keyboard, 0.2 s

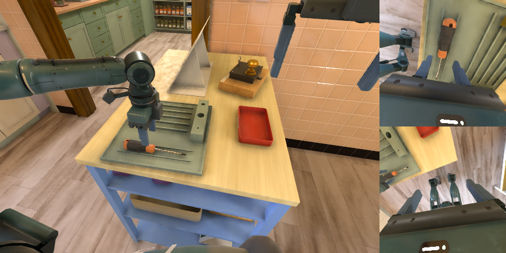R 192 123 253, 0 100 0, 94 0 -33, 110. L -123 385 392, -5 100 2, 19 -1 98, 51. Base. Head 19 42. Camera 469, 0 67 74, 100 0 0

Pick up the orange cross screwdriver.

L> a1 f15 s1 x9
